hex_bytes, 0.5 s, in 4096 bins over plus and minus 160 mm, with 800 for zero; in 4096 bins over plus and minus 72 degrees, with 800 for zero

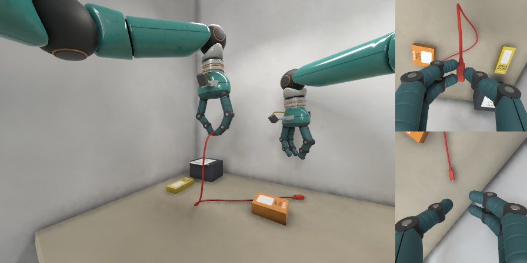R 326 70 434, 7 100 3, -2 -3 100, 22, tips 0 -20 146, 12 19 147, -12 19 147. L 47 -4 362, 3 100 5, -87 0 50, 6, tips 0 11 145, 12 -12 146, -12 -11 146. Base. Head 7 0. Camera 1063, 0 0 100, 100 0 0

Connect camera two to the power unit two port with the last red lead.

87474BA677FD8037BED32800800800800800800800800800800800800800800800FFF800800800800800800800800800800800800800800
